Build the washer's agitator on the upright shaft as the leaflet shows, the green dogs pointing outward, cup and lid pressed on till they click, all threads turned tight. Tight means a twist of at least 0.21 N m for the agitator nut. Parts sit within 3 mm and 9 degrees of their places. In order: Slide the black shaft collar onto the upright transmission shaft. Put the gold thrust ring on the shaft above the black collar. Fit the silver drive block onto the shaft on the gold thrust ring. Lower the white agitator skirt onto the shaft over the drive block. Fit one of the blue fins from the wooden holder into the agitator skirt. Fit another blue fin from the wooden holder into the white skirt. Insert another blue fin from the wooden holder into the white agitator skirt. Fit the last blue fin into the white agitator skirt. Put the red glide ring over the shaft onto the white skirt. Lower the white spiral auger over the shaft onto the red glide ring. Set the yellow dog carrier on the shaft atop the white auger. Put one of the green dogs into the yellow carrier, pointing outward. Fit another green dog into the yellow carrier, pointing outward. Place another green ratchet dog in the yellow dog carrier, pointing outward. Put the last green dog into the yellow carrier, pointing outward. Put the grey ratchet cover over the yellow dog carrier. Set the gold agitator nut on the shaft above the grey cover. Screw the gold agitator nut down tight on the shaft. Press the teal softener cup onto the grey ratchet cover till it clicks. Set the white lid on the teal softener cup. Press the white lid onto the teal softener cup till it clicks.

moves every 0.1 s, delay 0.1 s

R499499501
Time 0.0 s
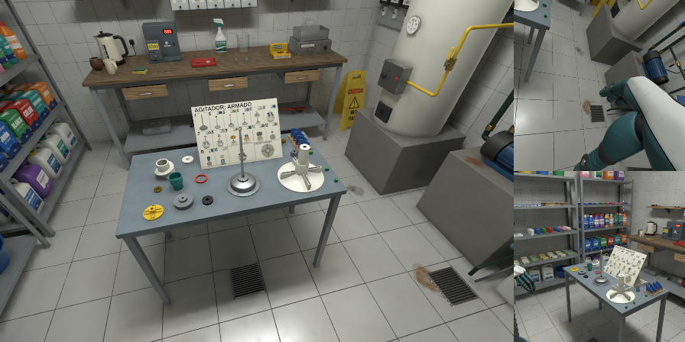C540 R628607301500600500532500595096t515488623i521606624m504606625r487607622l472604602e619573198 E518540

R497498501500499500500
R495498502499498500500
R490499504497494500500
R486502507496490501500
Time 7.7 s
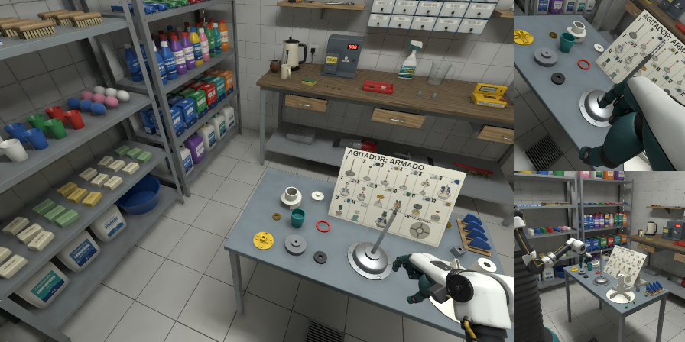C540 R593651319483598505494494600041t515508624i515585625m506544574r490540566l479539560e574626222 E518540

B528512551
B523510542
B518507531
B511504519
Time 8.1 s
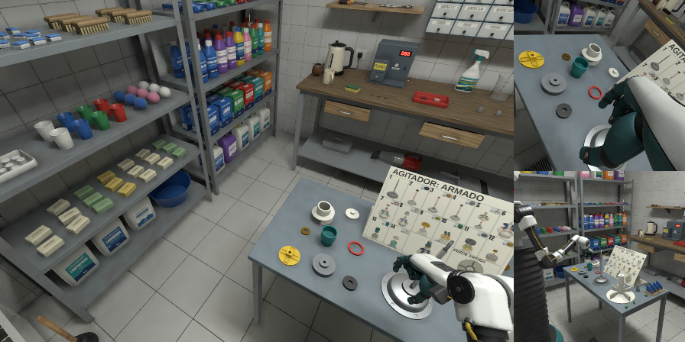C540 R593651319483598505494494600041t515508624i515585625m506544574r490540566l479539560e575626219 E518540

B504501508
hold
hold
hold
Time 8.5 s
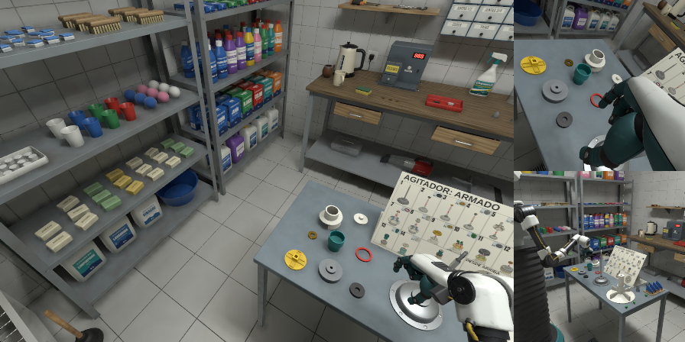C540 R593651319483598505494493600041t515508624i515585625m506544574r490540566l479539560e575626221 E518540

hold
R498499502
E490500
E465502
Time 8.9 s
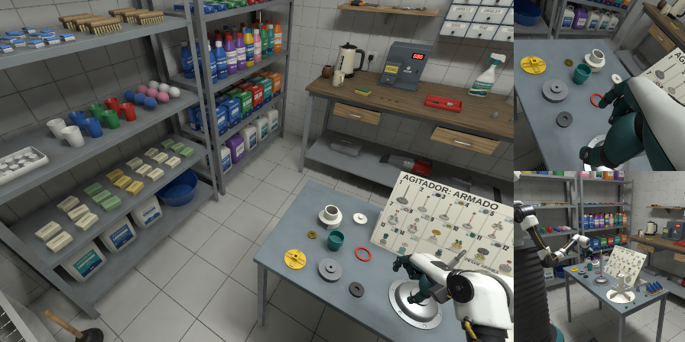C540 R593651319483598505494493600041t515508624i515585625m506544574r490540566l479539560e575626222 E518540

E431503
E402505
E387505
E392505
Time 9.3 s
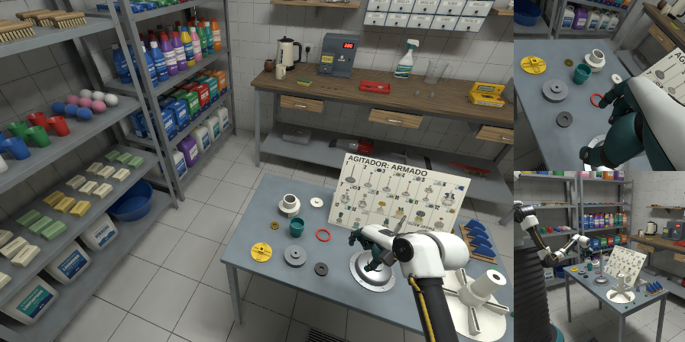C540 R564651342482598501467493594041t515508624i515585625m506544574r490540566l479539560e573626243 E502541

E418504
hold
hold
hold
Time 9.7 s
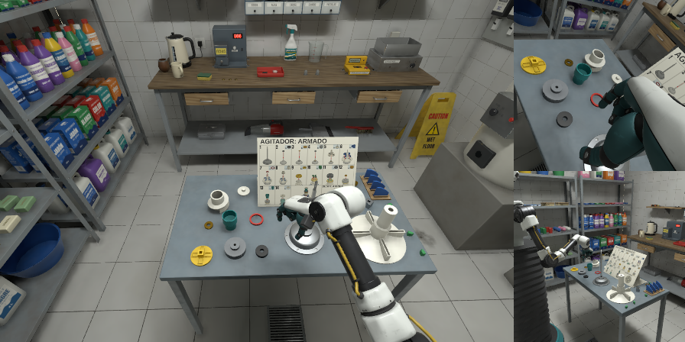C541 R523651357483598495438493578041t515508624i515585625m506544574r490540566l479539560e563625267 E483542

hold
hold
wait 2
R495516506497503503500
R490534513494506507500
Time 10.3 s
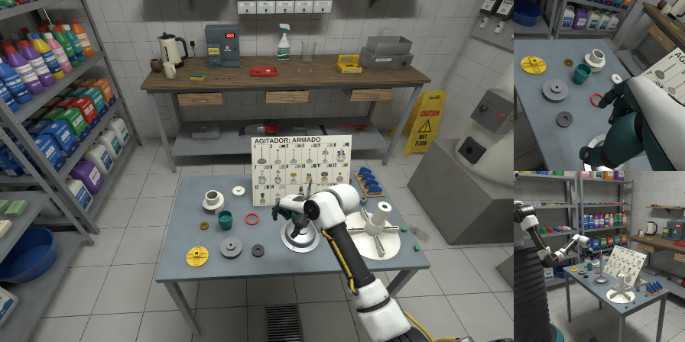C541 R521651357483598495437493577041t515508624i515585625m506544574r490540566l479539560e562625268 E482542

R486551518491509509500
R485555520491511510500
R483558520491512509500
R483557519492513509500
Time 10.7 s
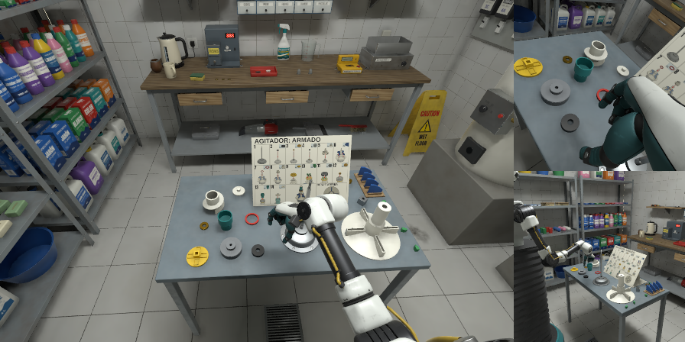C541 R516667363472595487445495583041t515508624i515585625m506544574r490540566l479539560e555626271 E482542

R484552517493513507500
R486546514494512506500
R491528509496508503500
hold
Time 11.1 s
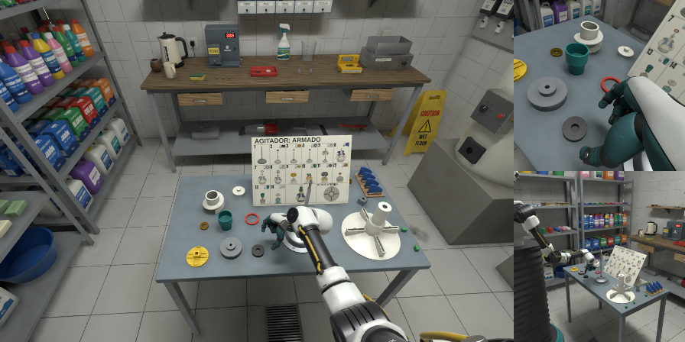C541 R510687370459590483459499591041t515508624i515585625m506544574r490540566l479539560e546624279 E482542

R499500500
hold
hold
R493510496
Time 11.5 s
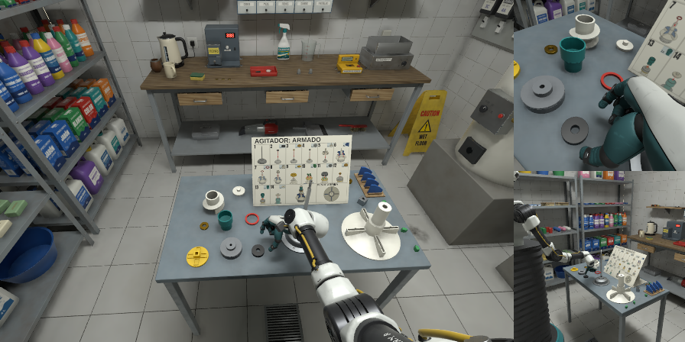C541 R509691371458589482462501593041t515508624i515585625m506544574r490540566l479539560e544623281 E482542

R486521494501500500500
R483527492
R485523493
R488518494
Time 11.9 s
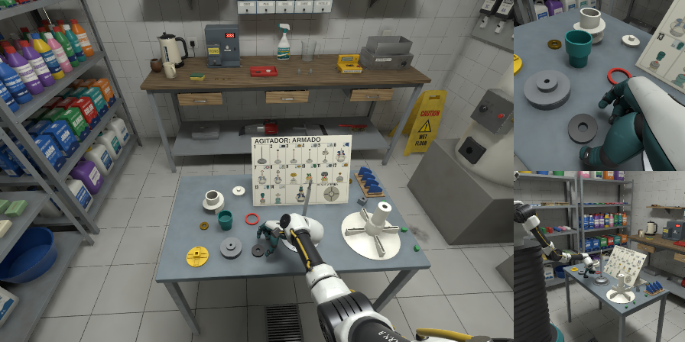C541 R505697369458589483462500593041t515508624i515585625m506544574r490540566l479539560e540622283 E482542

R491513495
R495506497
R497504497
Rt499502500
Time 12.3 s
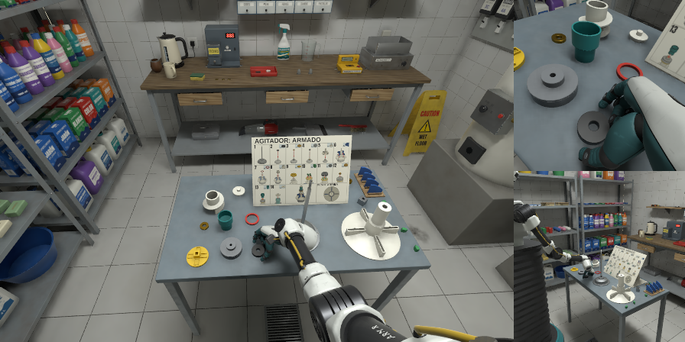C541 R502703368458589483462500593043t516507624i515585625m506544574r490540566l479539560e537621285 E482542

Rt498502500
Rt498503500i500501501
R499502496t498513500i500487500
R499500496
R500499496
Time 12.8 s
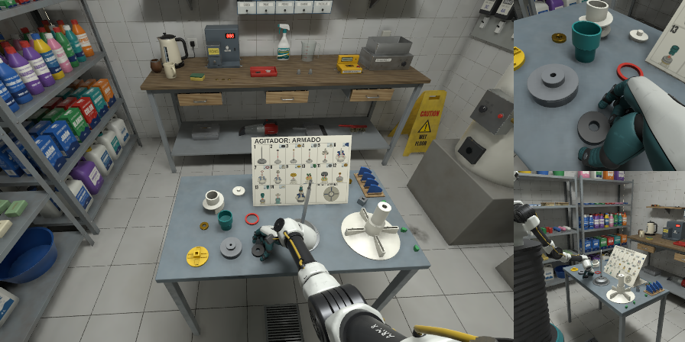C541 R502703369458589483462500593040t516508624i515583626m506544574r490540566l479539560e537621286 E482542

Rt499510500i500495500
Rt499499500i500499500
Rt499503499i501494499m500500498r500500499l500500499
Rt499507499i501489498m500500497r500500497l501500497
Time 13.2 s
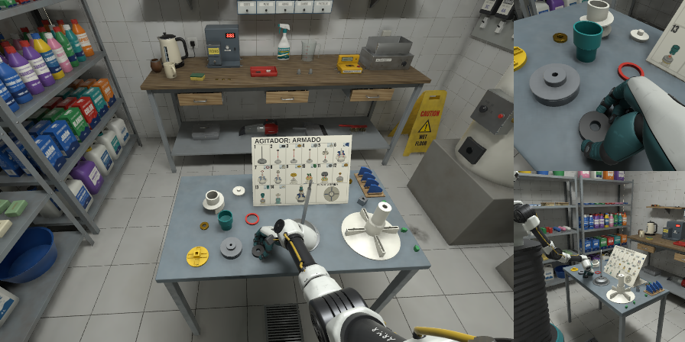C541 R502702368458589483462500593027t517516625i515574625m506544574r490540566l479539560e537622284 E482542

Rt499509499m500500497
Rt499512498i501489498m500500497r500500497l501500497
R500497498i501489498m500500497r500500497l501500498
R500487499m500500497l500500498
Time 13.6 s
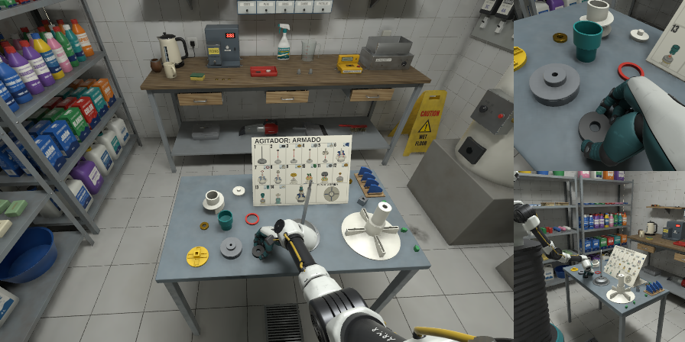C541 R502703368458589483462500593026t517516624i515571625m506544570r490540562l479540556e537622284 E482542

R500473500i501488498m500500497r500500497l500500498
R502456502
R504444502500498500500t500509499i501490498m500500497r500501497l500501498
R508436505501497500500i501491498m500500497l500501498
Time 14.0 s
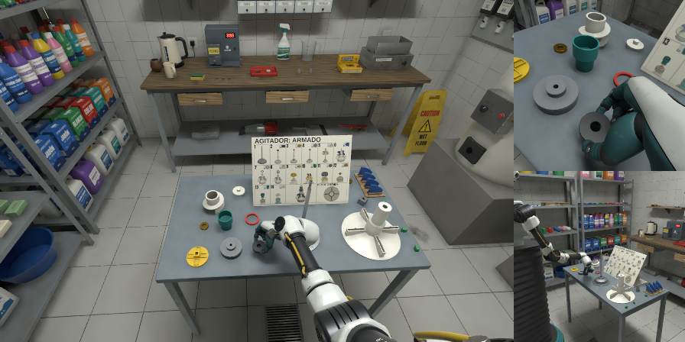C541 R502692368458589483462500593026t516517624i515571625m506544567r490540559l479540554e539624279 E482542

R510434506501496500500t501510499i502490498l500501498
R512434508501497500500t501511499i502489498m500501498r499501498
R512435508500497500500t501512499l500501499
R514435508501497499500r500501499l500501499
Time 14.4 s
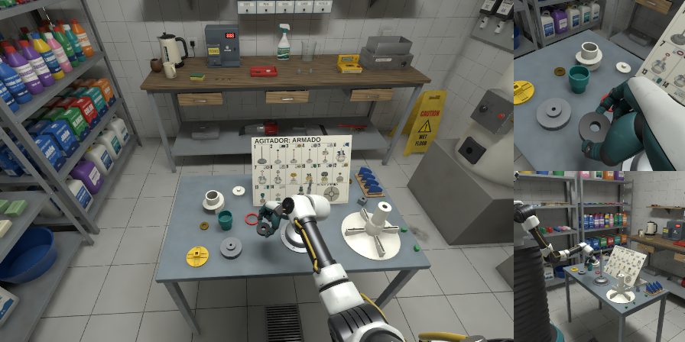C541 R507668371459590483459499591026t516516624i516571625m506544563r490541557l478541552e546625277 E482542

R515435508501498498500r500502499
R518437509502500498500t501512498
R522438510502502499500
R529441511501505500500t501508499i500492499
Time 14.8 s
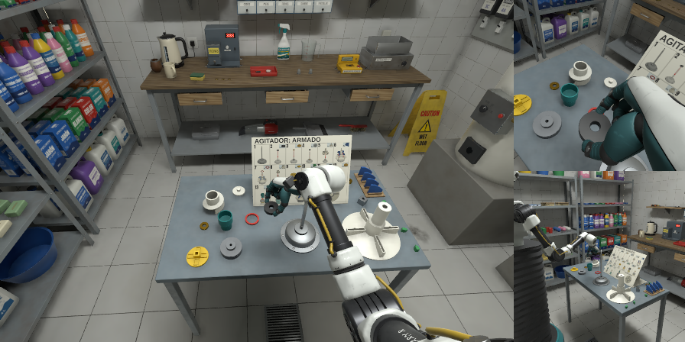C541 R513644374461591484458498590026t516517625i516571625m506545563r490543556l478542551e553621283 E482542

R534446511500508501500t501504499i500495499m500500501r500500501l501500501
R542452512500511502500m500500502r500499502l501499502
R548459513500513502500m500499503r500499503
R555470514499516502500t500506500
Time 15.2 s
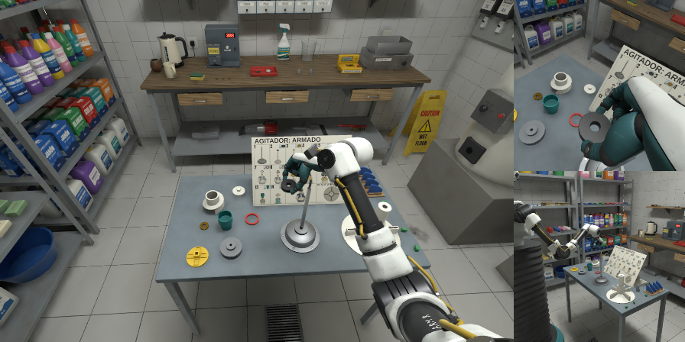C541 R527624379459591489468497595027t517516624i515571625m506545564r490542557l479541552e566614288 E482542

R557482514498518502500l500500501
R555497512498518501500t500508500i501493499
R548507509498516501500t500506499i501494499m500500499r500500499
R529509505i501495499m500501500r500499500
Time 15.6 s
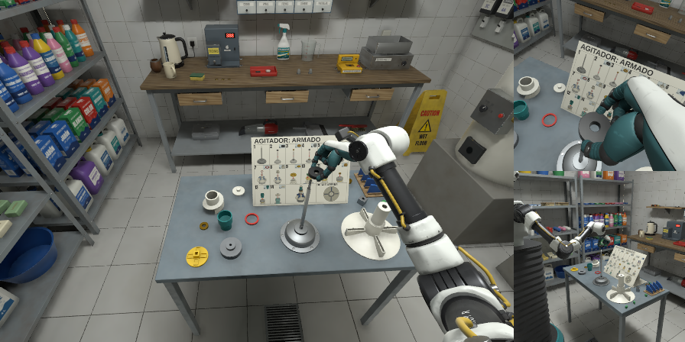C541 R548619384455589497490498599026t517516625i515571625m506544566r490542559l478541553e584604287 E482542

R512503502499504500500
Ri500495499m500500501r500500501
R498498499t500507499i500493499
Rt500508500i501492499m500500499r500501499
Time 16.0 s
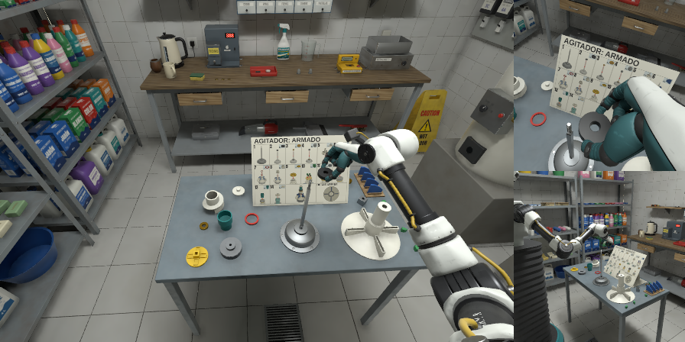C541 R553621386455589498496500600027t517516624i515572625m506545566r490541559l478541553e588602285 E482542

Rt500509499i501491498r500501498l500500499
Rt500508499i501492498m500500498l500500498
Rt500505499i501495499m500500499l500500499
Rm500500501r500500501l501500500
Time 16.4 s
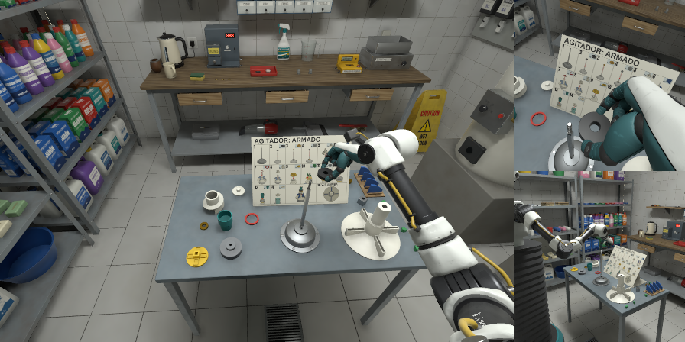C541 R553621386455589498496500600027t517516624i515571625m506544565r490543558l478541552e588602285 E482542

R499498498t500507499i501494499l501500501
Rt500508499i501493499
Rt500509499i501491499m500500499r500500499l500500499
Rt500511499i501490498m500500498r500500498
R492499499501500500500t500512499i501488498
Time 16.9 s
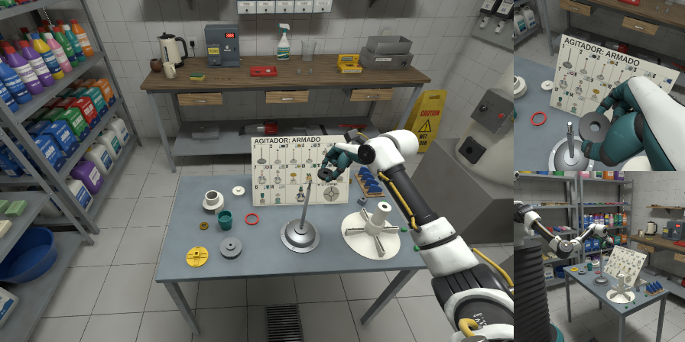C541 R553621385455589498496500600027t516516624i515571625m506544566r490542558l479541553e588602285 E482542

R479501499502501500500t500508499i500492498m500500498l500501499
R470504498503501501500t500505499i500495499m500501500
R472508498m500500501r500500501l500500501
R482515498m500500503r500500502l501499502
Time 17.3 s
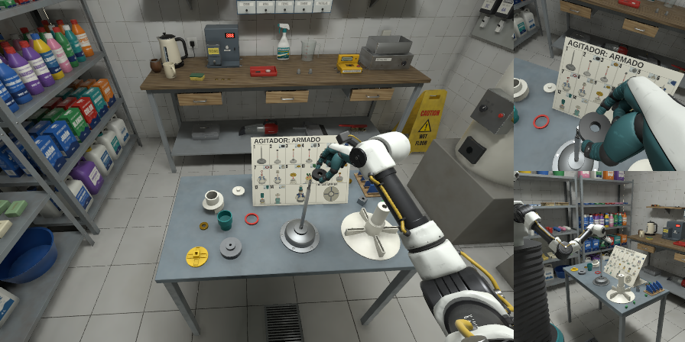C541 R547622385455589500497498600027t516516624i514571625m506545563r490542557l478542551e583606285 E482542

R492524499t500506500m500499502
R498527499
R500522499501500500500t500507500i501494499
R499514499t500506499i501495499r500499500
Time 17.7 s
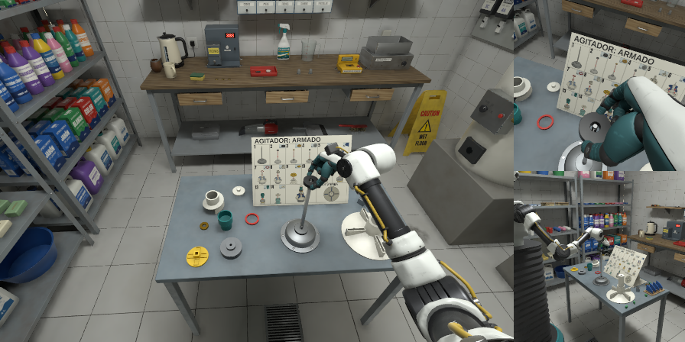C541 R543629385454589501497497600027t516515624i515571625m506544566r490542559l479541553e578611283 E482542

R499508499m500500501
R499504499l500500501
R499501499i501494499
Rt500507500i501493499m500500499
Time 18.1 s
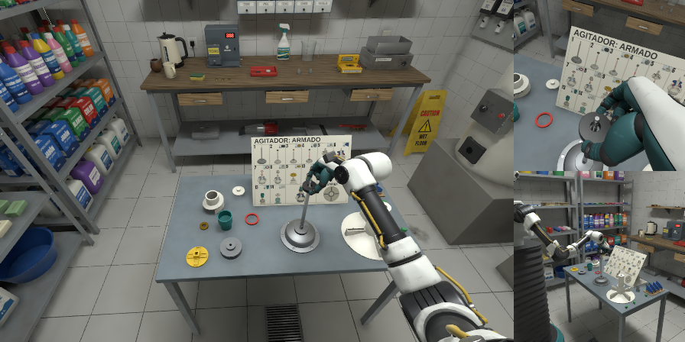C541 R543635385454589502497496600027t516516624i515571625m506544567r490542559l479541553e577613282 E482542

Rt500509500i501492499r499501499l500500499
Rt500510499i501491498m500501498r499501498l500501498
Rt500509499i501492499m500501498
Rt500505499i500495499m500500499
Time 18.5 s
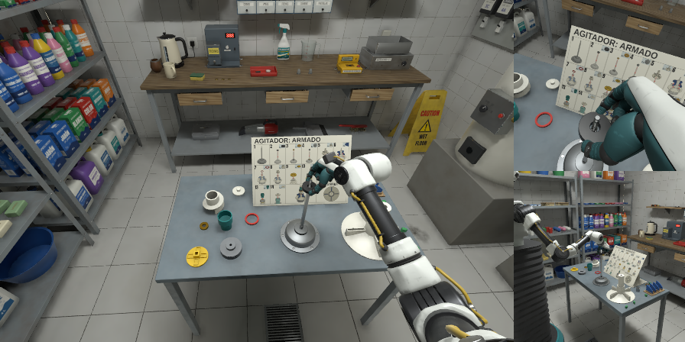C541 R543636385454589502497496600027t516516625i515571625m506545565r490542557l478541553e577613282 E482542

Rm500499501r500500501l501499501
hold
Ri501495499m500500502r500500502
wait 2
R499510499501501500500t500507499i501494499
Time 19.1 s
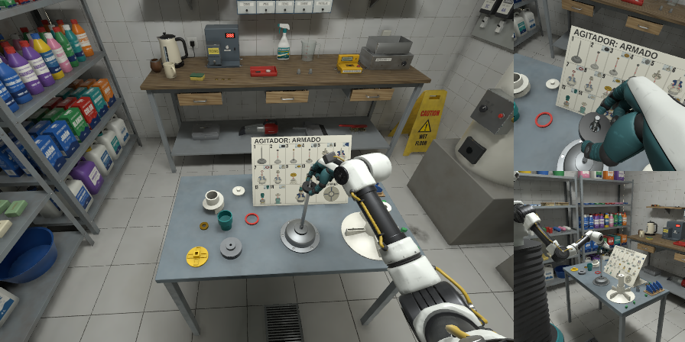C541 R543635385454589502497496600027t516516624i515571625m506544566r490542559l479541553e577613282 E482542

R499524499502501500500t500508499i501493499
R499539498t500509499i501492499m500500499r500500499
R499544499502500499500t500510499i501491498m500500497r500500498l500501499
R499548499t500509499i501492498r500501498l500501498
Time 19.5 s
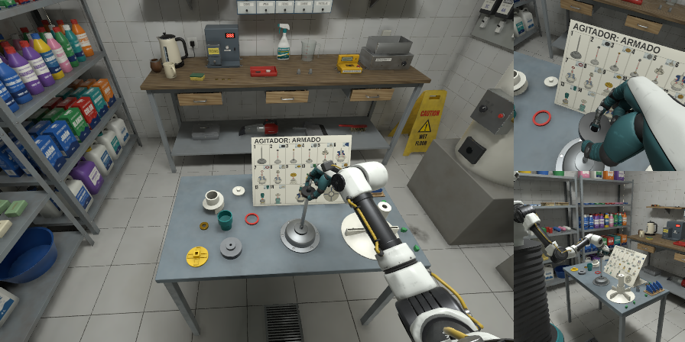C541 R543643385454589504497495600027t516516624i515571625m506544566r490542559l479541553e575615280 E482542

R499548499t500507500i500493499
R499548499500500500500t500506500i500496500m500500501l501500500
R499548499t501507499i501494499r500499501
R499548500t500508499i501492499
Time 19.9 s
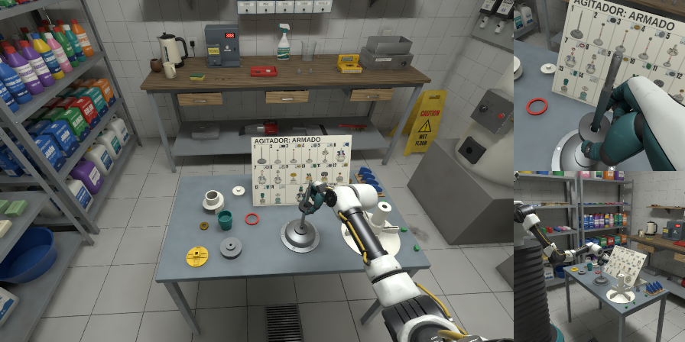C541 R543662385455589504497494600027t516516625i514571625m506544564r490543557l478541552e569619278 E482542

R499547499t500509499i501491498m500500499r500500499
R499544499t500511499i501490498l500500499
R499538499t501512499i502489498
R499528499t501513498m500501499
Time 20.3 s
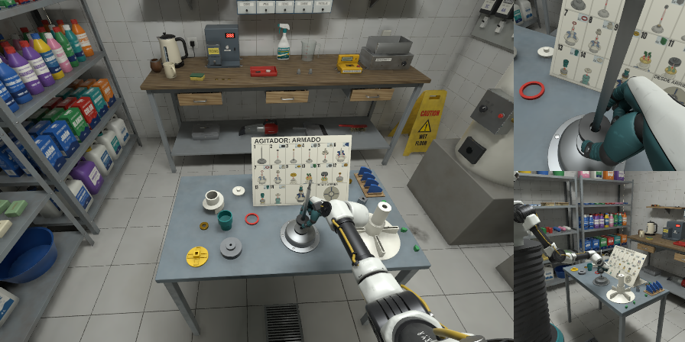C541 R543681385454589504497494600027t516516625i515571625m506544564r490543557l479541552e562620282 E482542

R499519499
R500508499t500511499i501490498r500501499
R499502499t500507499i501494498
Rt499505500i500495499m500499501r500500501l500500501
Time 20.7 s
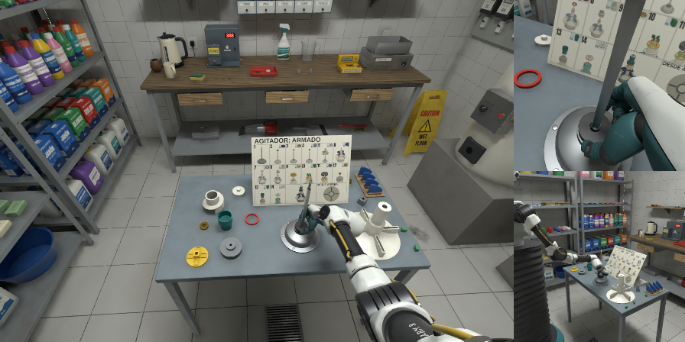C541 R543690385454589504497494600027t517516625i515571625m506545563r490543556l478541551e559618285 E482542

Rt500508499i501493499
Rt500509499i501492499
Rt500504499i501496499
Rt500499500i500500499m500501499r500500499l500500499
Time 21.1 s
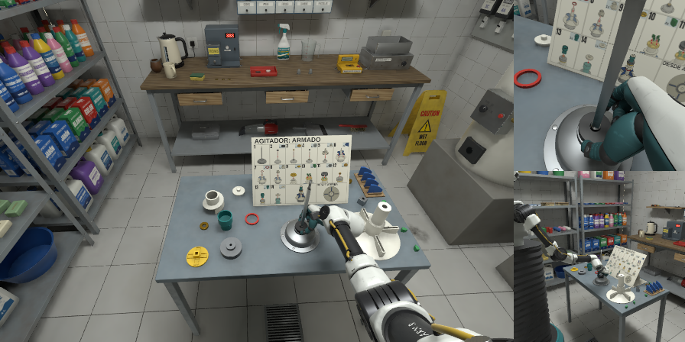C541 R543690385455589504497494600027t517516624i515571625m506544564r490543557l478541552e559618285 E482542

Rt500498500i500502500
Rt500496500i500504500
Rt500491500i500512500m500499503r500499502l500500501
Rt499493500i500511500m500499506l500500503
Rt499498500m500500506r500498506l501499503
